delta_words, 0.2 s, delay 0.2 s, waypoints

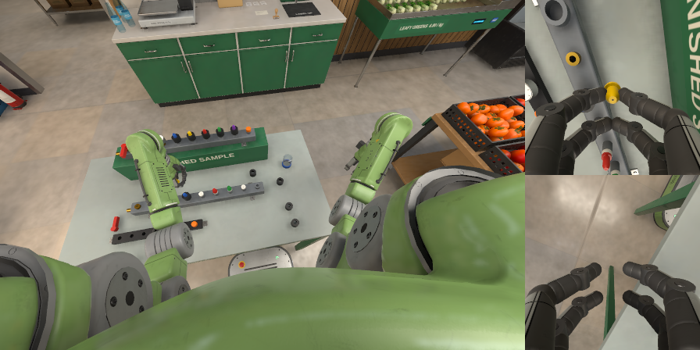R 403 661 385, 0 100 0, -81 0 -58, 22, tips 18 -19 146, 18 19 147, -18 19 146, -18 -19 146. L -358 677 334, -1 100 1, 11 -1 99, 9, tips 18 12 146, 18 -13 146, -18 -6 143, -18 6 144. Base. Head -10 62. Camera 1632, 0 88 47, 100 0 0

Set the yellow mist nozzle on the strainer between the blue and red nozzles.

R right 0 cw 1 close 1t500500500i500499500m500499500r500501499 L right 81 near 29 ccw 8 tipright 1 close 9t500491496i500514495m500507497r500493497 B500500500 E500500
